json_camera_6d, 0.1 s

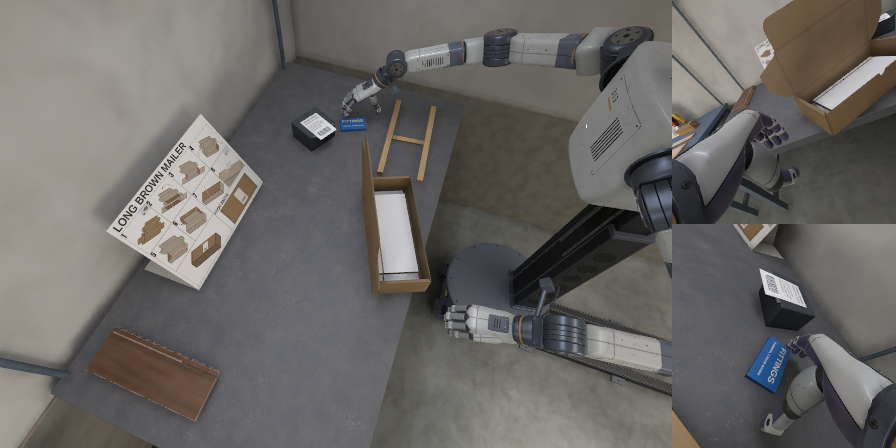R 98 -421 1333, -2 51 86, -99 8 -7, 96, tips 15 -17 120, 21 111 122, 4 112 123, -13 111 119, -28 109 98. L 313 232 861, -21 29 93, 95 29 13, 45, tips 15 -17 124, 21 -77 125, 4 -77 125, -13 -78 122, -27 -80 109. Base. Camera 982, 0 -50 -86
{"right": {"position": [0.098, -0.421, 1.333], "rotation": [0.103, 0.857, -0.505, -0.994, 0.077, -0.071], "gripper": 0.096, "thumb": [0.015, -0.017, 0.120], "index": [0.021, 0.111, 0.122], "middle": [0.004, 0.112, 0.123], "ring": [-0.013, 0.111, 0.119], "little": [-0.028, 0.109, 0.098]}, "left": {"position": [0.313, 0.232, 0.861], "rotation": [0.231, -0.914, 0.332, 0.950, 0.286, 0.126], "gripper": 0.045, "thumb": [0.015, -0.017, 0.124], "index": [0.021, -0.077, 0.125], "middle": [0.004, -0.077, 0.125], "ring": [-0.013, -0.078, 0.122], "little": [-0.027, -0.080, 0.109]}, "base": [0.000, 0.000, 0.000]}

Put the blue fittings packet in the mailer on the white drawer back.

{"right": {"position": [0.098, -0.421, 1.333], "rotation": [0.102, 0.858, -0.503, -0.994, 0.076, -0.072], "gripper": 0.096, "thumb": [0.015, -0.017, 0.120], "index": [0.021, 0.110, 0.121], "middle": [0.004, 0.111, 0.122], "ring": [-0.013, 0.112, 0.119], "little": [-0.028, 0.109, 0.098]}, "left": {"position": [0.313, 0.232, 0.861], "rotation": [0.231, -0.915, 0.332, 0.950, 0.286, 0.126], "gripper": 0.045, "thumb": [0.015, -0.017, 0.124], "index": [0.021, -0.077, 0.125], "middle": [0.004, -0.076, 0.125], "ring": [-0.013, -0.078, 0.122], "little": [-0.027, -0.080, 0.109]}, "base": [0.000, 0.000, 0.000]}
